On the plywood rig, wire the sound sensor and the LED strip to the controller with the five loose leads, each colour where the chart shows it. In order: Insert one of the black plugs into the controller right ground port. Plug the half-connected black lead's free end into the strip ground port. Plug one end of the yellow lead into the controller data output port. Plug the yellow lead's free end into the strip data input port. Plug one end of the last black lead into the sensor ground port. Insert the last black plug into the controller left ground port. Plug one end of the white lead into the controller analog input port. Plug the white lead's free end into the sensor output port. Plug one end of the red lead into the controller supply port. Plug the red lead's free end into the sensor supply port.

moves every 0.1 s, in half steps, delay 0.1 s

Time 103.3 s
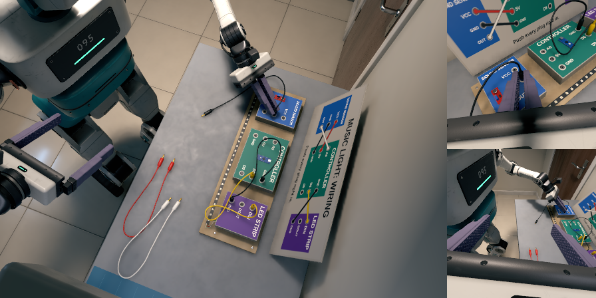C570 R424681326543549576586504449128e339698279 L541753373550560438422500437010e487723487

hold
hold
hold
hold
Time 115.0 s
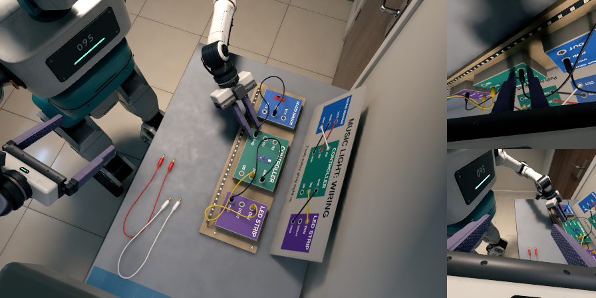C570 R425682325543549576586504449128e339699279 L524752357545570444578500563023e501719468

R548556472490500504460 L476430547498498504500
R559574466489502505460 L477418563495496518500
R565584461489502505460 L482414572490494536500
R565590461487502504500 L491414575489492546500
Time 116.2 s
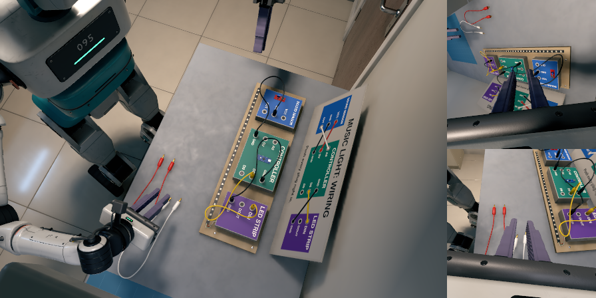C570 R460740303538569561585501447020e364714282 L526710402486576437530564571023e491681501

R517586489 L503496533501498518500
R510560493 L501500516
R504538496
R501516499 L500502500
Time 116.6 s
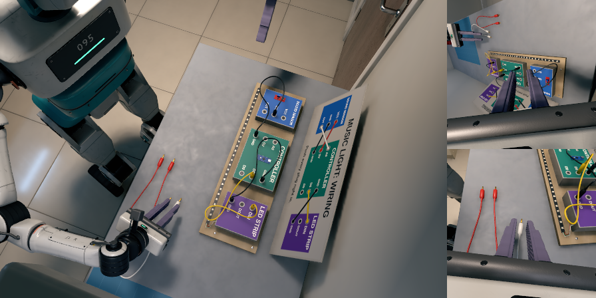C570 R464756301537572559584500446020e368719284 L527709408478574436521567571023e490680501

hold
hold
R503510503
R505520506
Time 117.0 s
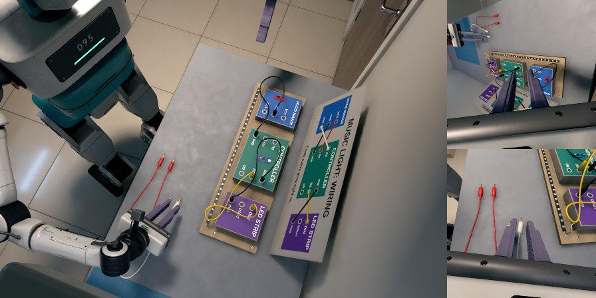C570 R464758301537572559584500446020e368720285 L527709408478574437521567571023e490680501

R505522506500502500500
R505522506
R504522504
R504522504
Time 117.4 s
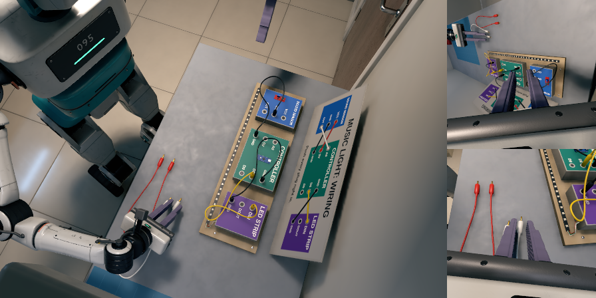C570 R465763302538572558584500446020e368722286 L527709408478574437521567571023e490680501

R503520503
R500518500
R500510500
R500506500499500501500
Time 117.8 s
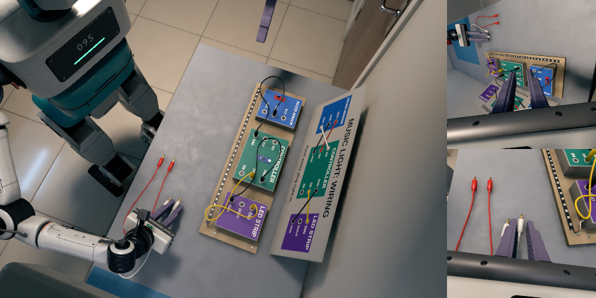C570 R465767303538572559584500446020e368723287 L527709408478574437521567571023e490680501

hold
hold
R500506500500500500480
hold
hold
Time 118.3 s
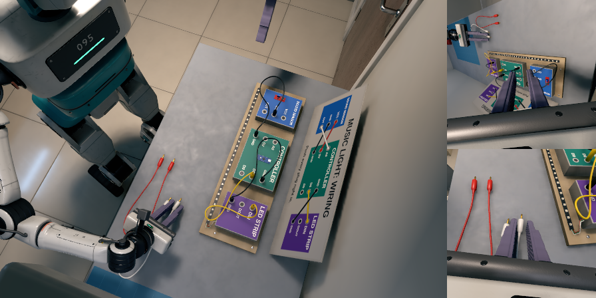C570 R465767303538572558584500446020e368723287 L527709408478574437521567571023e490680501

R500506500499500501500
hold
hold
hold
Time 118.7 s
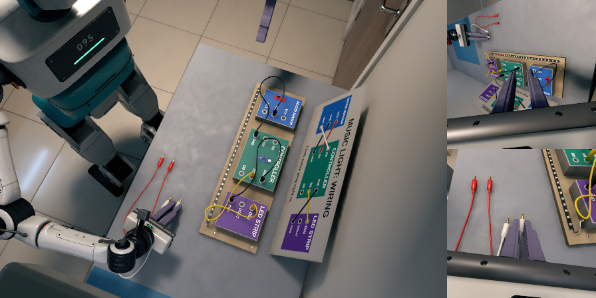C570 R465767303538572558584500446010e369723287 L527709408478574437521567571023e490680501

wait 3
R501492501
R503476506497500500500
R511450514492496494500
R516432523486490488500
R526428533477482481500
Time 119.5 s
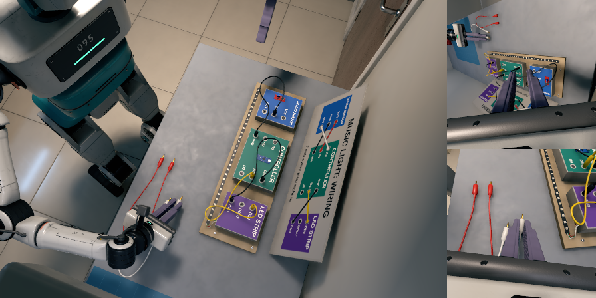C570 R466761304538573556584497447010e368721286 L527709408478574437521567571023e490680501

R531432542467476474500
R538434546463474472500
R542438548461474473500
R548444551461472473500
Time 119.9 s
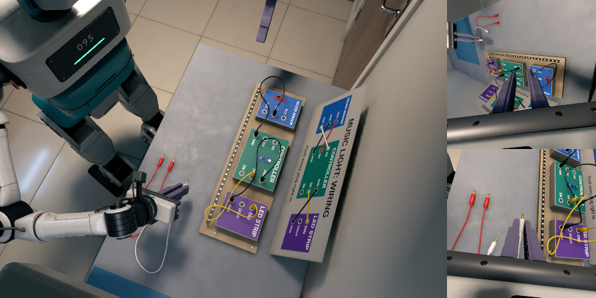C570 R473746313543578545589471465010e373717284 L527709408478574437521567571023e490680501

R551448554461472476500
R555452553460472478500
R558456553458472479500
R563462553457472480500
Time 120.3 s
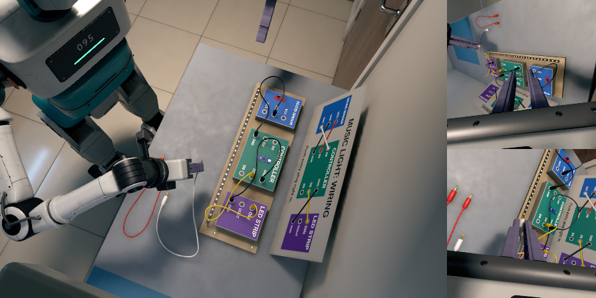C570 R485734324550582530586449497010e386711285 L527709408478574437521567571023e490680501

R565468551457472483500
R568476549455472484500
R569482545455472484500
R571490543454472486500
